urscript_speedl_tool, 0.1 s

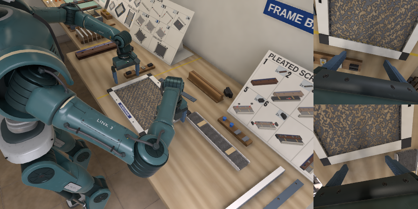R 60 701 593, 0 100 0, 84 0 54, 110. L -147 699 906, 0 100 0, -84 0 -54, 110. Base. Camera 1577, 0 70 71, 100 -1 0

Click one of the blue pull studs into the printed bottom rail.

speedl(in_tool([0.000, -0.003, 0.030, 0.00, 0.00, 0.00]), a=5) # right
rq_move(1) # right
speedl(in_tool([0.001, 0.000, 0.035, 0.00, 0.00, 0.00]), a=5) # left
rq_move(0) # left
set_base([0.000, 0.000, 0.00])
